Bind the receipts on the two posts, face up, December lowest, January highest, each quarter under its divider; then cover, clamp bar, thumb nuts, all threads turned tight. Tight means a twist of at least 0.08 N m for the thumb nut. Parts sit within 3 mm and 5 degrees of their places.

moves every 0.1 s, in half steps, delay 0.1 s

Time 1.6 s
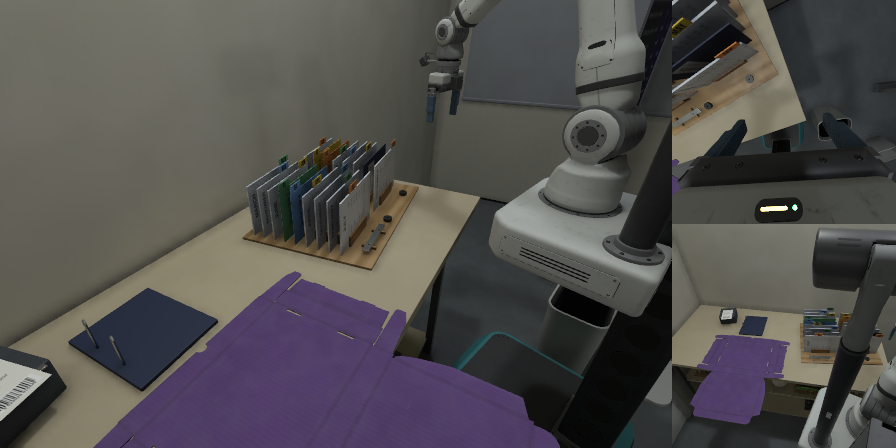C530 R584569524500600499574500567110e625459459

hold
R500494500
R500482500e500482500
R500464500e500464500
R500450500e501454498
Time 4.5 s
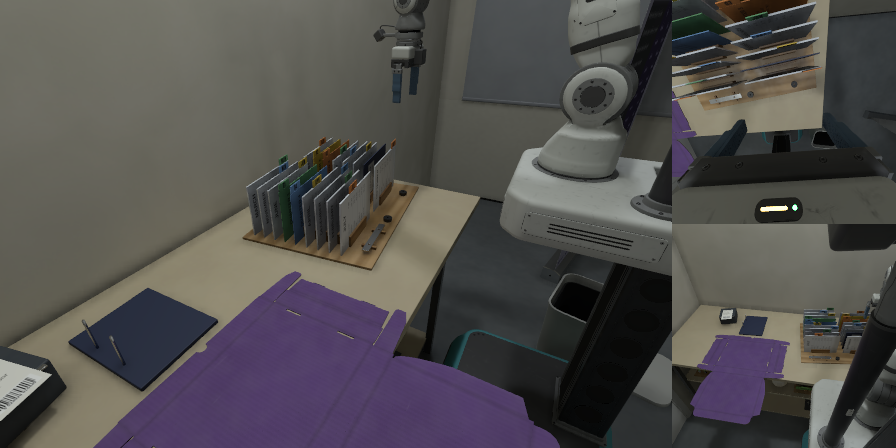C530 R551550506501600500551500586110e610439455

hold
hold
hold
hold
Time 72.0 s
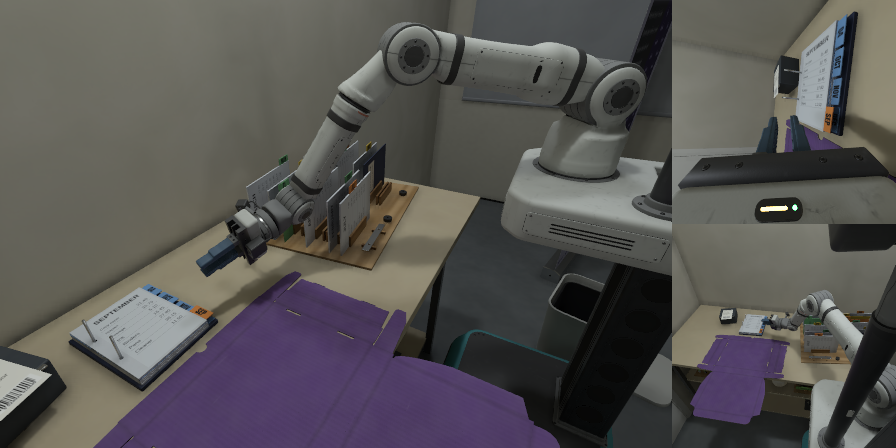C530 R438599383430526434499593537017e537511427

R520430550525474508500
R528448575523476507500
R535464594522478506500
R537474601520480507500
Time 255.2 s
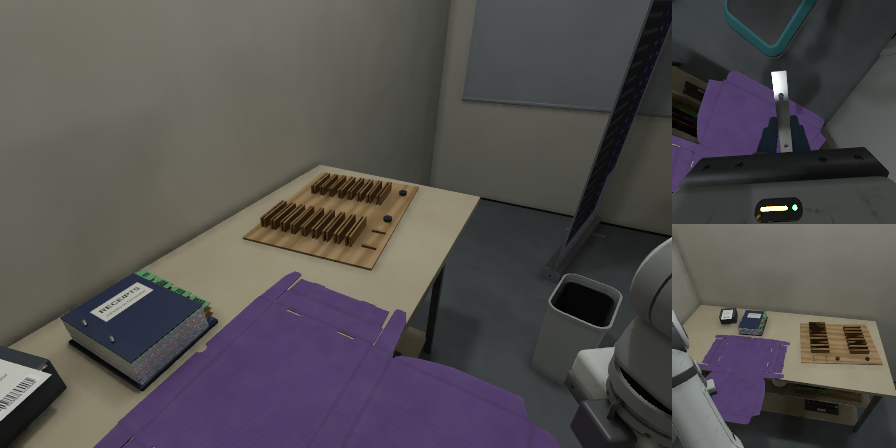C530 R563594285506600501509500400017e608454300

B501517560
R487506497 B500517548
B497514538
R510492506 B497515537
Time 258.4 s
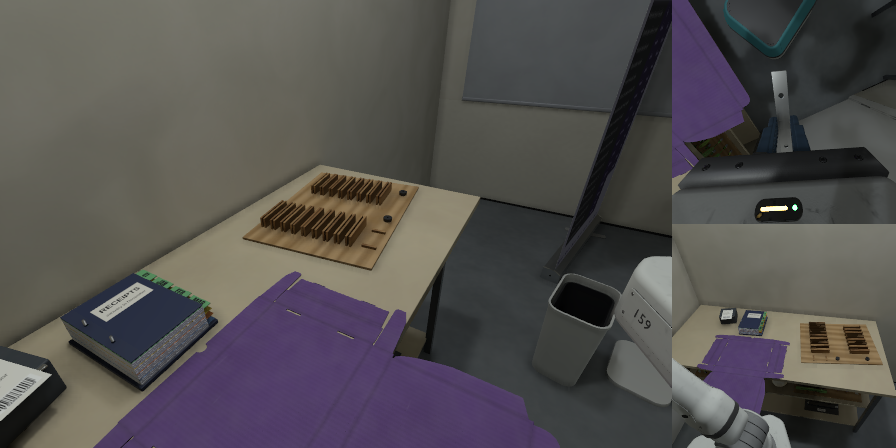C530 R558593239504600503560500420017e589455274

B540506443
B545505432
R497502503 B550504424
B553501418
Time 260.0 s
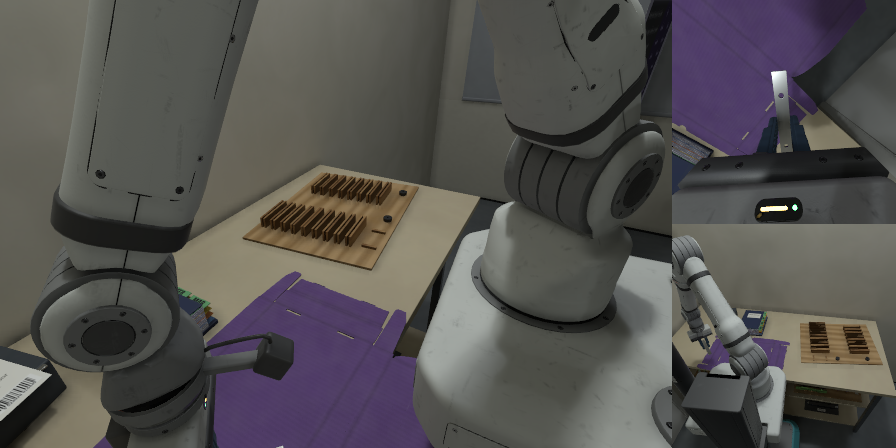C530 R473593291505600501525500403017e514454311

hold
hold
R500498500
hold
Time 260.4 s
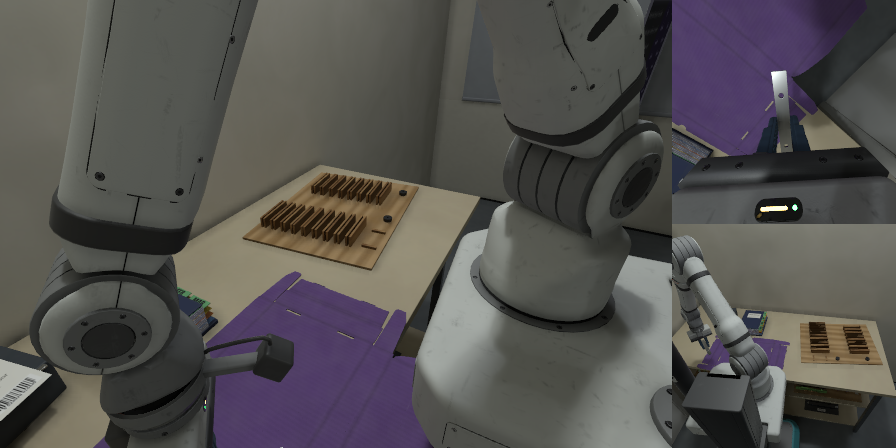C530 R473593291505600501525500403017e513455311

hold
hold
hold
R476502519500508500500 B500500500
R447506539500516500500
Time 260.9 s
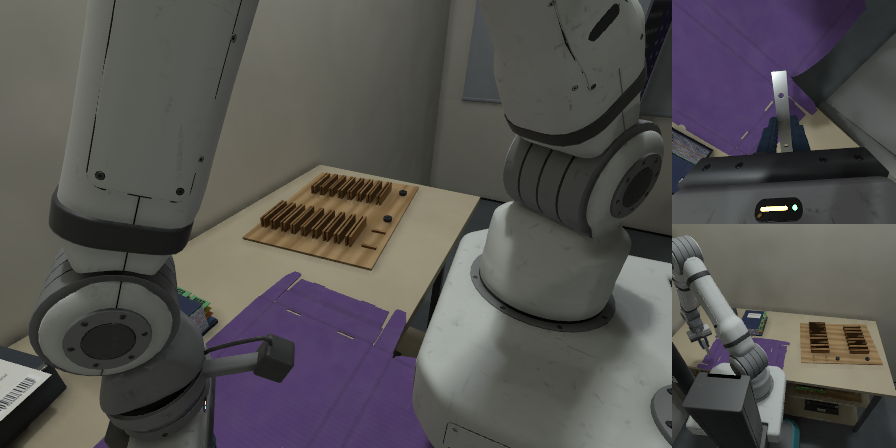C530 R473593290505600501525500403017e514454311

R422510556499522502500
R411510563500526503500
R408510566502528504500
R404512568503528503500
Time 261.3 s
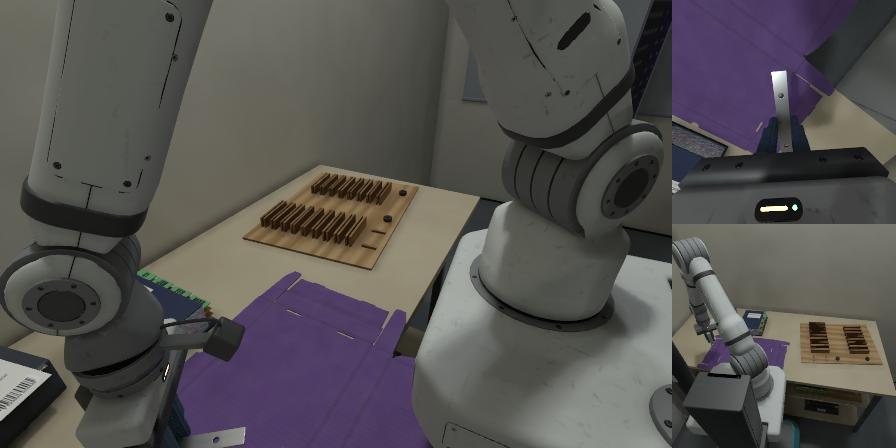C530 R459595300505600500511500401017e506459317

R403512569500530503500
R404510568500530503500
R407510567500528503500
R407510567502528504500
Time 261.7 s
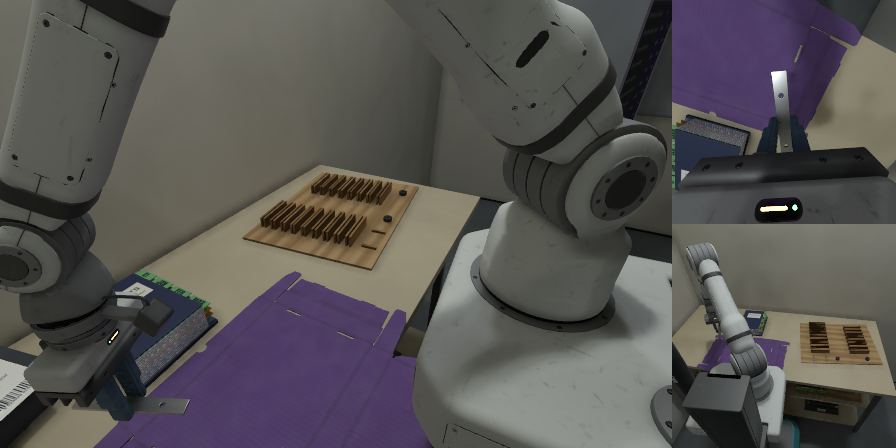C530 R439597314504600500490500401017e495466325

R407512567502528504500
R408514566500526503500
R411520563500524503500
R415524561500522503500
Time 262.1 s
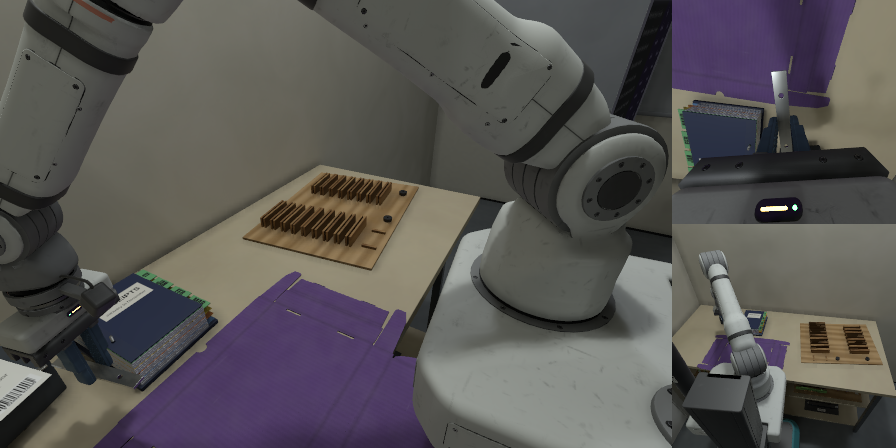C530 R420600327502600499470500404017e486477333

R422528556502520501500
R428528552502518501500
R442524542500514503500
R458518530500510503500
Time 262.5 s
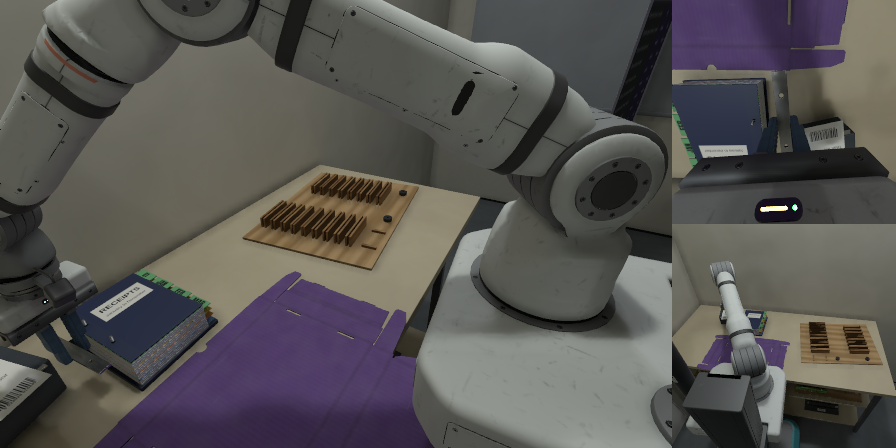C530 R403606339501600500456500410017e477492339

R476510516
R489506506
hold
R500500500
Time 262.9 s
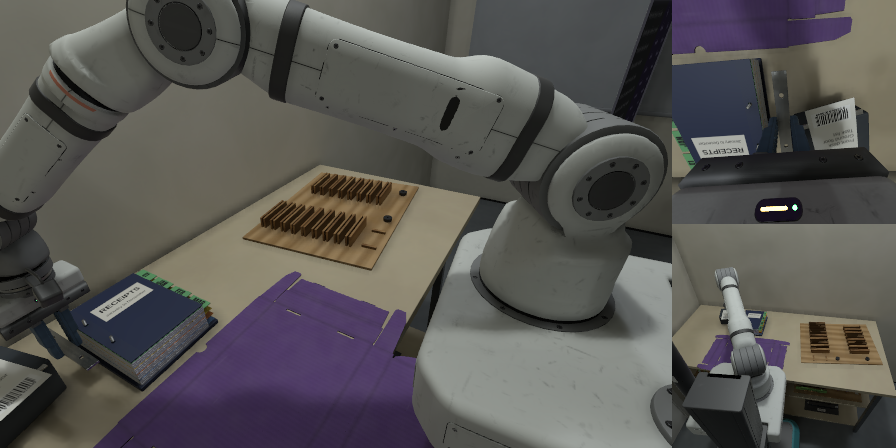C530 R397609343500600500453500412017e474499341

hold
hold
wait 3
R504500520
R508500539
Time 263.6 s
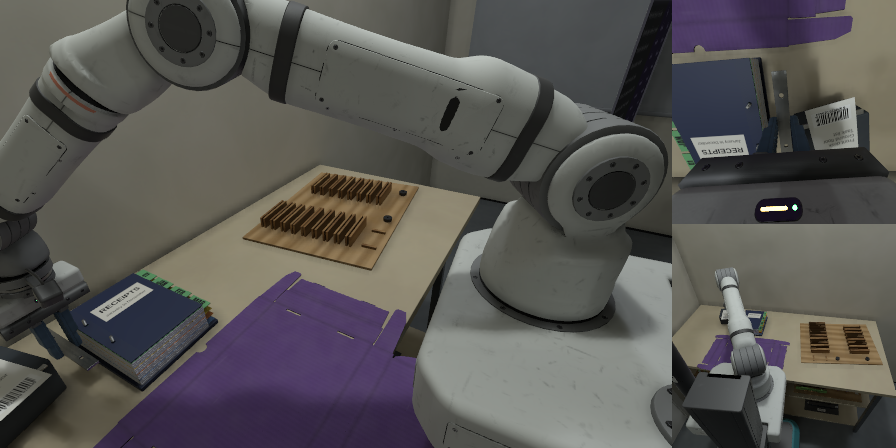C530 R396609343500600500453500412017e474499341

R512502550
R512502550
R510504540
R508506531
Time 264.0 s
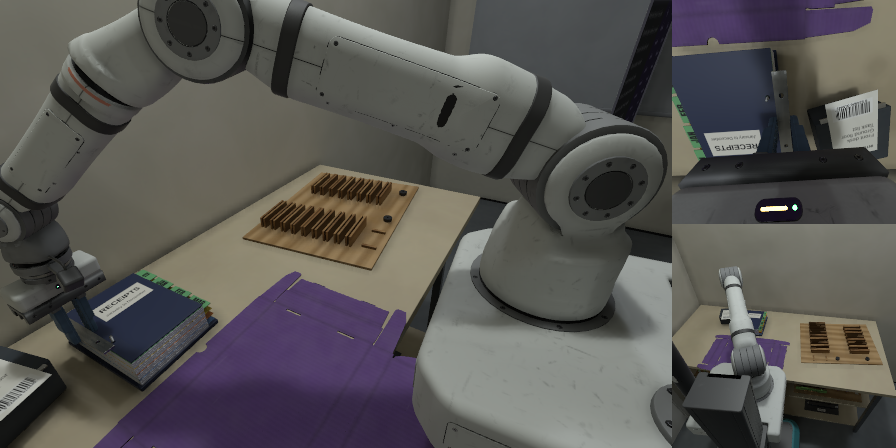C530 R398609352500600500453500412017e475498346

R504506517
R502502507
R500500503
hold
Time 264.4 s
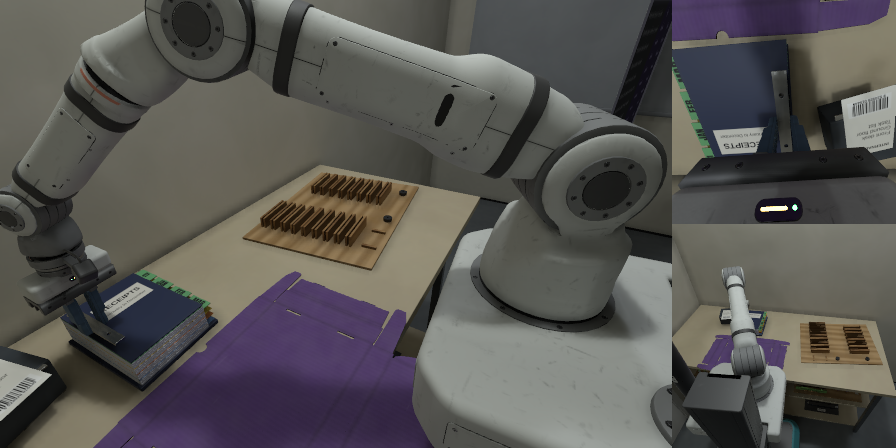C530 R399610357500600500453500412017e475498349

hold
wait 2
R500502500
R500506500
R500508500
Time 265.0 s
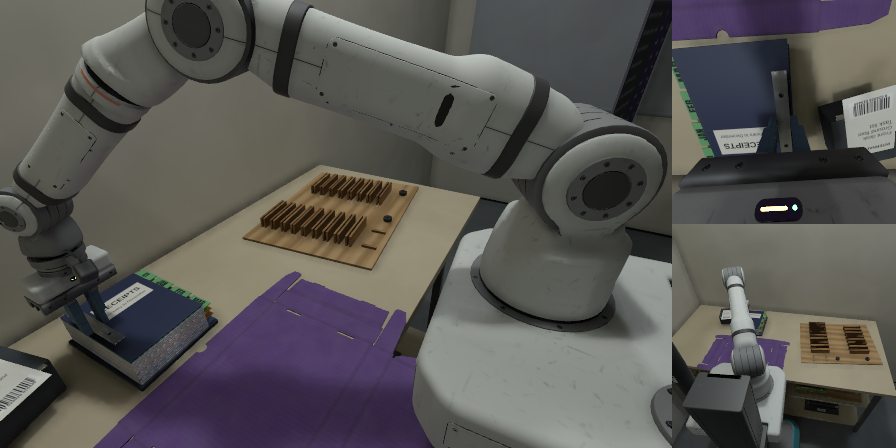C530 R399611357500600500453500412017e475499349

R500508500
R500508500
R501508498
R500508500
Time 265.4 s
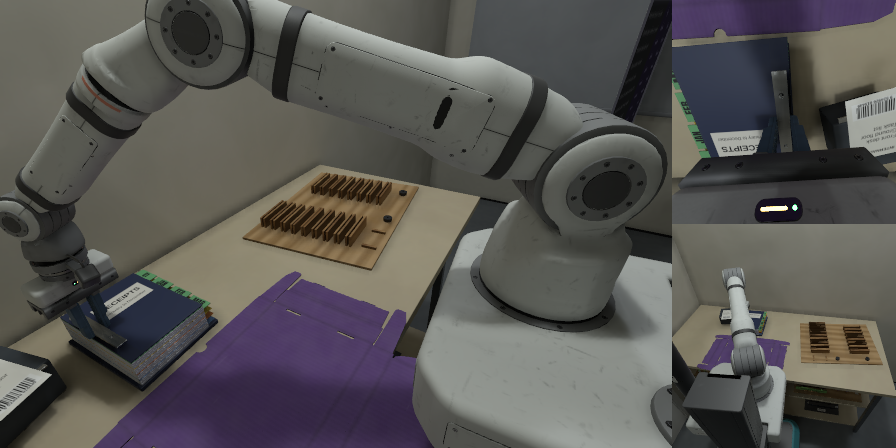C530 R399613357500600500453500412017e474500349

R500508500
R502508501
hold
R501502498
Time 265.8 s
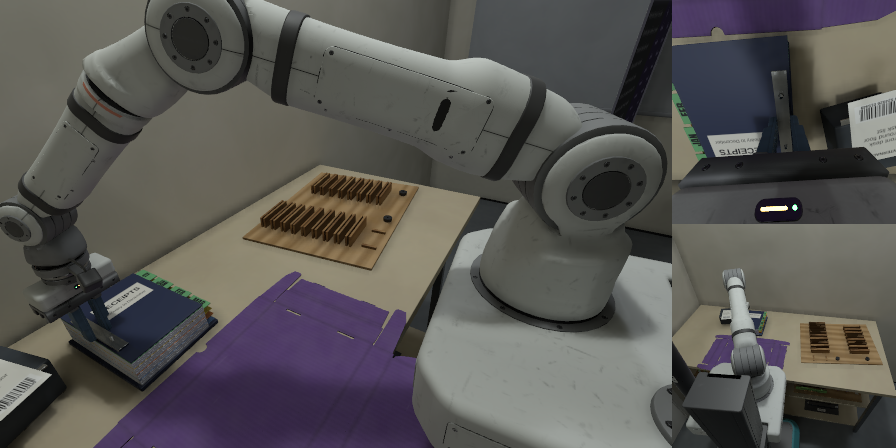C530 R399615357500600500453500412017e474501349

hold
hold
R500500500
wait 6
R502502501500500500510
R502502501500500500509
hold
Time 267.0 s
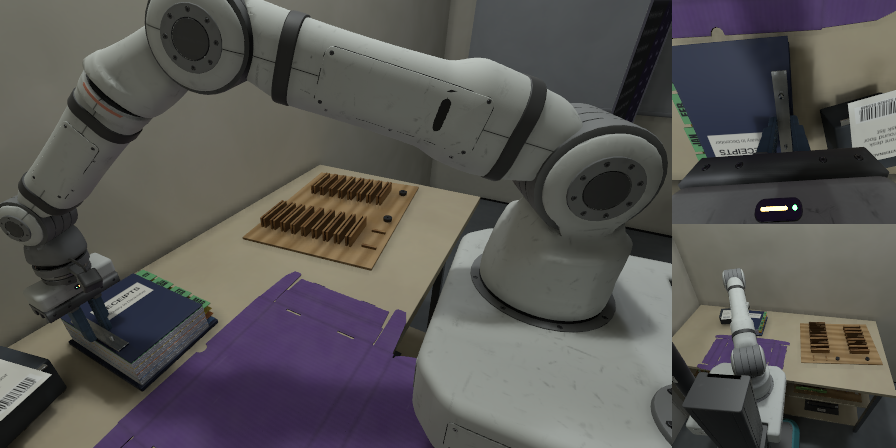C530 R399615357500600500453500412020e474501349

hold
hold
R500490500
R500476500500500500510
R505456504500504500500
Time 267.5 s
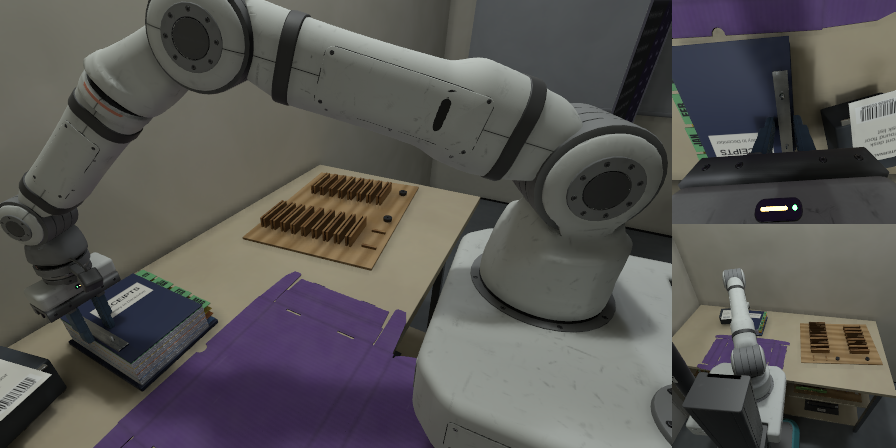C530 R399614357500600500453500412026e474501349

R512448511500510500500
R527464524500522500500
R539486534500532500500
R547500541500538500500
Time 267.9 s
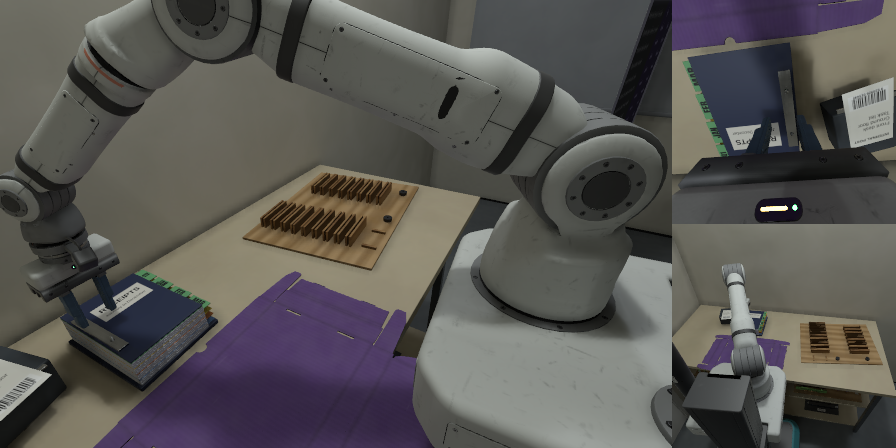C530 R402606359500600500446500416036e477493350

R548502542500540500500
R548504542500538500500
R548502542500538500500
R548504542500540500500
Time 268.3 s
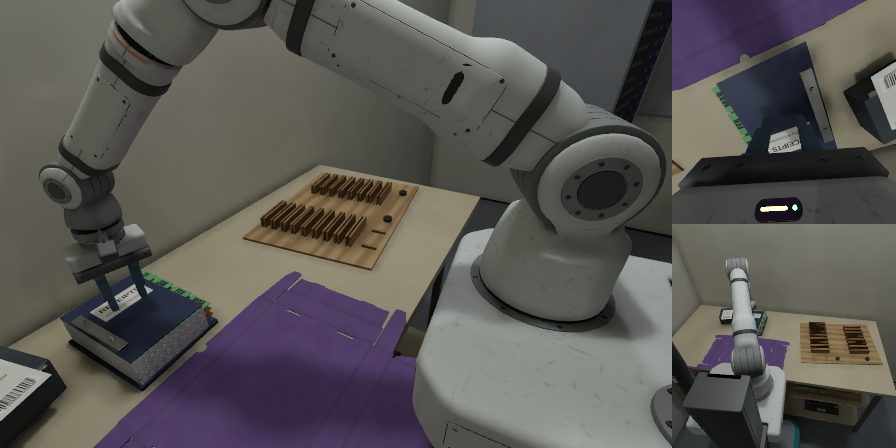C530 R411606368500600500425500434036e481487355

R548502542500540500500
R548504542500538500500
R547502544500538500500
R548502542500538497500
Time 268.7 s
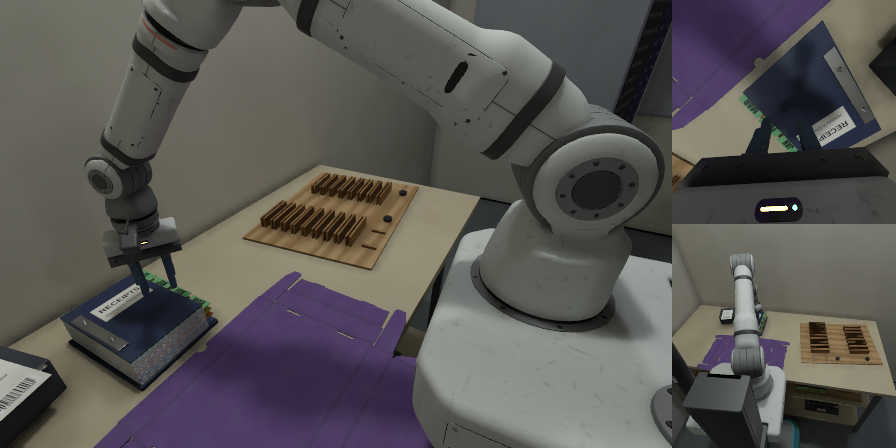C530 R421607377499600500409499458036e485482360

R548502542500538497500
R548502542500538500500
R550504543500540500500
R550504543500540500500
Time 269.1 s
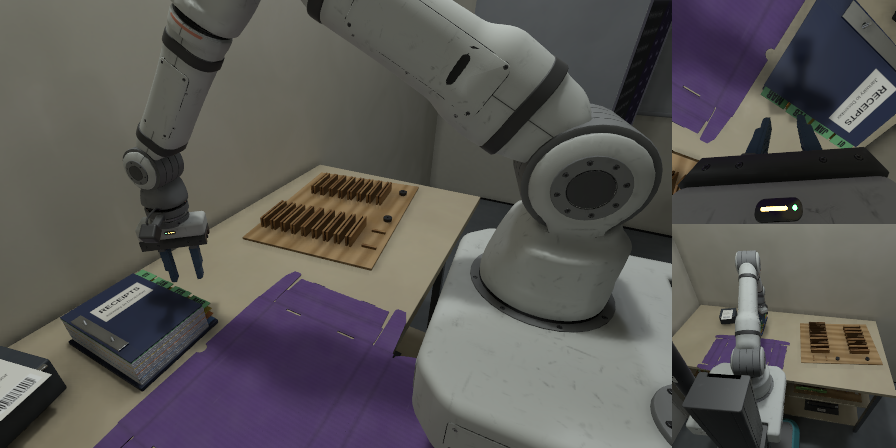C530 R431607386500600500401500484036e489479366

R547502544500538500500
R548502542500538500500
R550502543500538500500
R548504542501538498500
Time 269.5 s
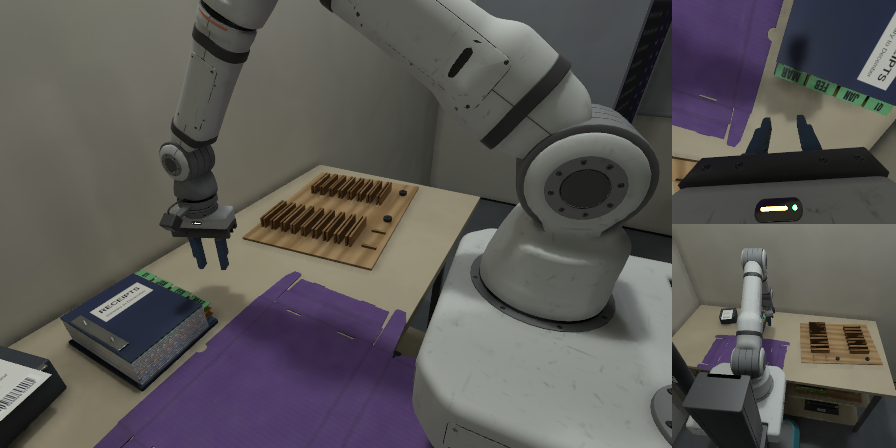C530 R441608395499600500401500512036e494476372

R547502544501540498500
R545502542500540500500
R547502541500538500500
R547504541500538500500
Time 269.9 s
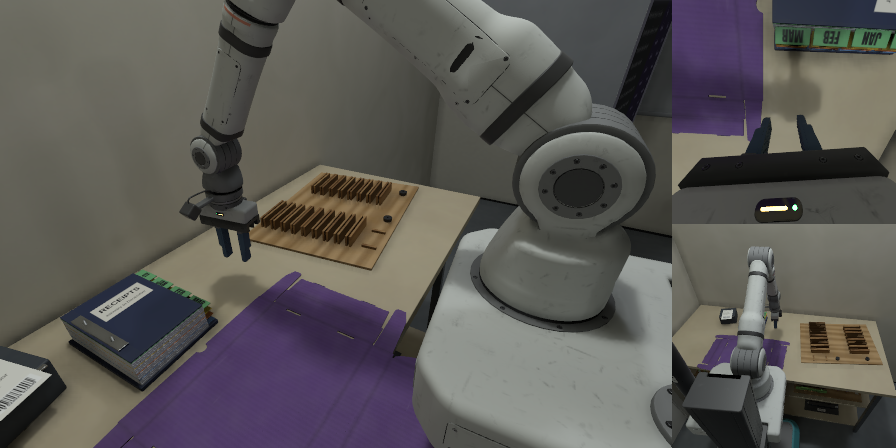C530 R451609404500600500408500540036e498474377

R548504542500538500500
R548502542500540500500
R547502541500540500500
R545502539500538500500
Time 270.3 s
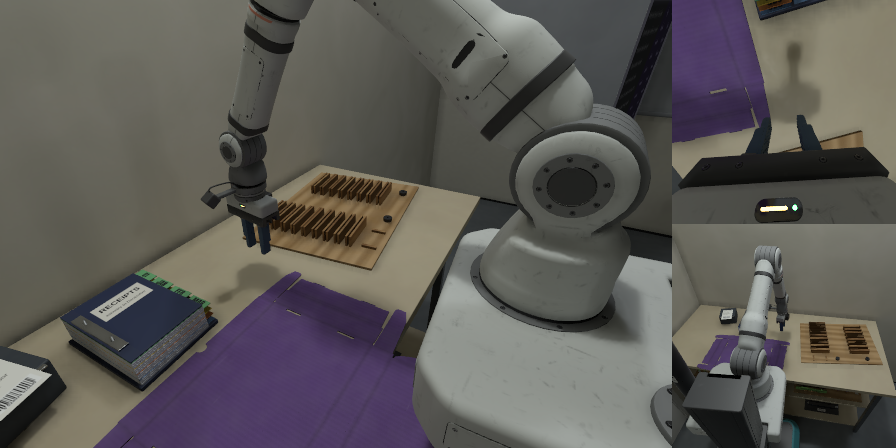C530 R460609412500600500423500564036e503473383

R547502541500538500500
R547502541500538500500
R547502541500538500500
R545504542501538498500
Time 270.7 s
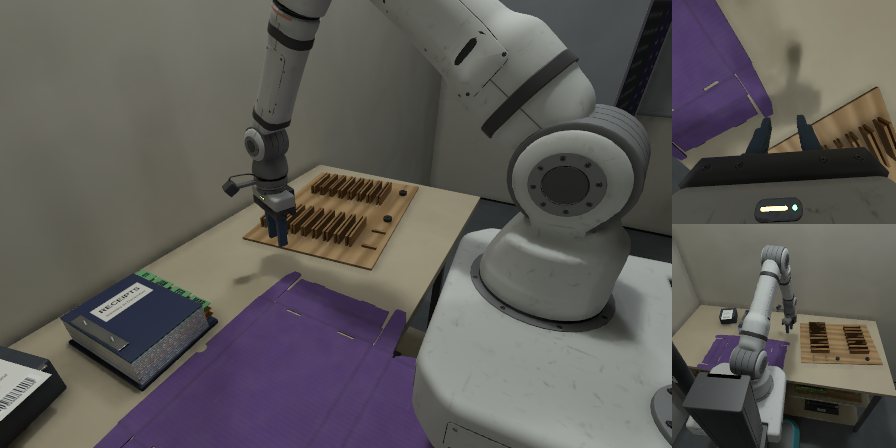C530 R470610421499600500444500583036e508472389

R545504542501540498500
R547504541500540500500
R547502541500538500500
R547502541500538500500
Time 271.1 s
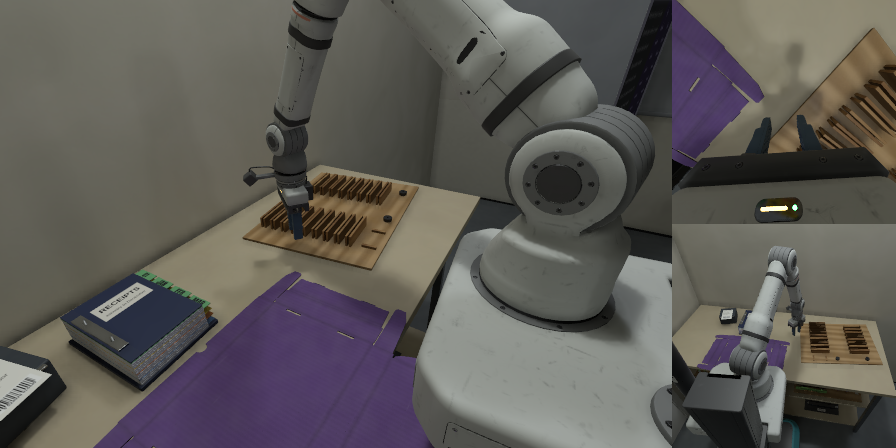C530 R479611430500600500469500595036e513472395

R547502541500538500500
R548502542500540500500
R548502542500540500500
R548502542500538500500
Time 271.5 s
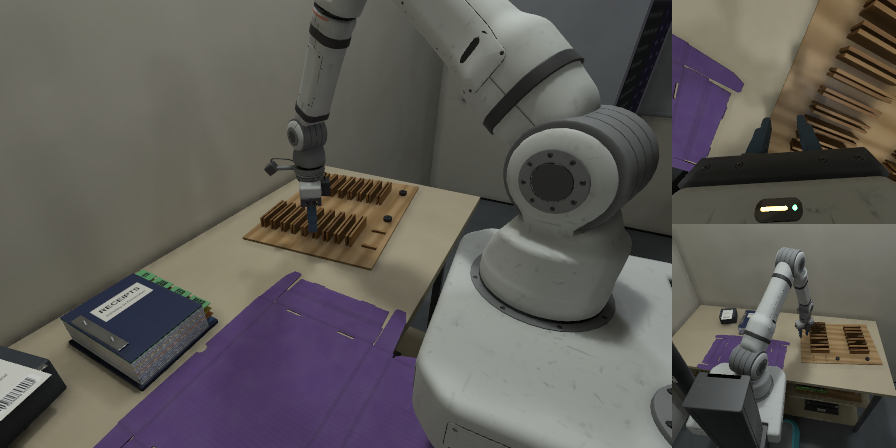C530 R489611438500600500496500600036e519473400

R548502542500538500500
R550502543500538500500
R550504543500540500500
R550504543500540500500
